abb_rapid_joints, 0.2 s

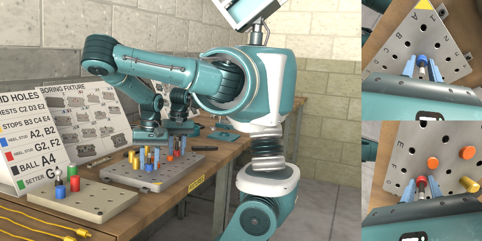R joints 60 27 -81 124 -115 100 142, 301 -53 46, 0 0 -100, 75 66 0, 34. L joints 104 38 -127 132 79 -62 -142, 303 146 45, 0 0 -100, 82 57 0, 32. Torso joints 432. Base. Camera -266 1133 431, 42 -89 -20, -90 -44 6
T_ROB_R: MoveAbsJ [60.1,26.7,-80.8,124.3,-114.9,100.3,142.0], vmax, fine, tool0;
T_ROB_R: g_MoveTo 34.3;
T_ROB_L: MoveAbsJ [104.5,38.5,-127.2,132.5,79.2,-61.7,-142.4], vmax, fine, tool0;
T_ROB_L: g_MoveTo 32.1;
Set_torso [431.8];
Set_base [0.0,0.0,0.0];

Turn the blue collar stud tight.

T_ROB_R: MoveAbsJ [62.9,26.9,-83.6,124.3,-113.6,98.3,122.0], vmax, fine, tool0;
T_ROB_R: g_MoveTo 36.3;
T_ROB_L: MoveAbsJ [102.5,39.8,-125.2,132.6,78.5,-63.5,-119.4], vmax, fine, tool0;
T_ROB_L: g_MoveTo 35.4;
